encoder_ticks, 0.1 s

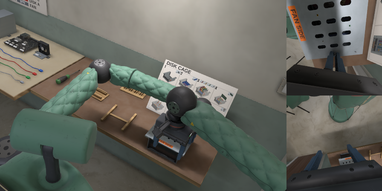R joints 133 59 -81 137 -40 102 -97, 361 -214 342, 0 0 -100, -4 100 0, 80. L joints 100 10 -91 94 99 -89 -23, 699 -202 91, 0 0 -100, 96 -29 1, 8. Torso joints 505. Base. Camera -243 -410 1034, 70 37 -61, 55 -82 13
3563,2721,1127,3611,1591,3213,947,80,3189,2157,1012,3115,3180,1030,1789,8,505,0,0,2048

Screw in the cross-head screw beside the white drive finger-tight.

3563,2722,1127,3611,1590,3212,947,80,3175,2160,1026,3117,3169,1018,1484,6,506,0,0,2048
